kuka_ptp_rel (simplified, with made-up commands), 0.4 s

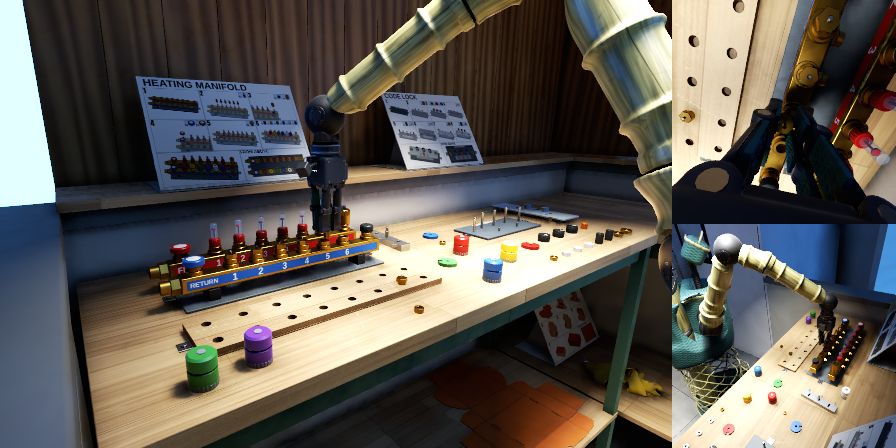R joints 163 22 -22 101 -16 -55 -58, 627 -576 1004, -1 1 -100, 62 -78 -1, 17. Torso joints 494. Base. Camera 555 281 1218, 6 -97 -25, -100 -6 0

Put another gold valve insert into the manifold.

PTP_REL {A1 -0.92, A2 0.55, A3 0.17, A4 -1.50, A5 -0.01, A6 -0.47, A7 -0.35}
GRIP(0.1)
